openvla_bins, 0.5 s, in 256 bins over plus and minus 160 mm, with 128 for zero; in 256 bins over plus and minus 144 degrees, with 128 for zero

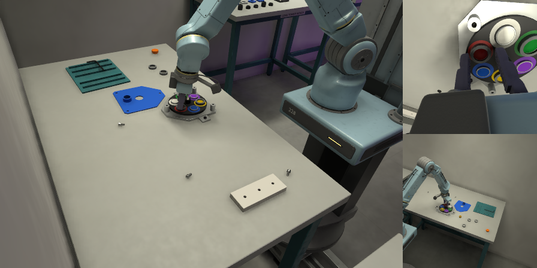R -63 -89 906, -20 77 61, -3 -63 78, 35. Base. Camera 543, 6 -78 -62

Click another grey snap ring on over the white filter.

104 69 181 128 127 130 133 128 128 128
